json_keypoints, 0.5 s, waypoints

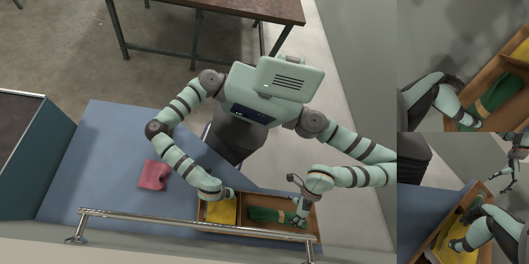R 499 10 78, 2 -7 -100, -26 96 -7, 42, tips 13 13 105, 18 67 105, 3 67 105. L 461 275 142, 0 0 -100, -96 -27 0, 74, tips 13 4 104, 18 -82 106, 4 -83 105. Base. Camera 658 -135 875, -44 -7 -90, -37 92 11
{"right": {"points": [497.0, 18.4, 198.1, 507.4, -19.7, 80.6, 491.2, 39.8, 76.2], "thumb": [12.9, 12.7, 104.7], "index": [17.6, 66.8, 105.2], "middle": [3.3, 67.4, 105.2]}, "left": {"points": [461.6, 274.9, 261.7, 416.1, 262.2, 141.8, 506.6, 287.3, 141.6], "thumb": [12.7, 4.1, 104.4], "index": [18.3, -82.3, 105.5], "middle": [3.7, -82.6, 105.4]}, "base": [0.0, 0.0, 0.000]}

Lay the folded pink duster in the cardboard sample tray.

{"right": {"points": [504.9, -62.9, 210.8, 512.9, -94.1, 91.0, 496.4, -33.3, 90.6], "thumb": [12.9, 13.1, 104.7], "index": [17.6, 66.6, 105.1], "middle": [3.2, 67.4, 105.2]}, "left": {"points": [461.6, 274.6, 261.8, 416.0, 261.9, 141.9, 506.6, 287.1, 141.7], "thumb": [13.2, 3.6, 104.5], "index": [18.2, -82.3, 105.5], "middle": [3.9, -83.0, 105.4]}, "base": [0.1, 0.2, 0.000]}
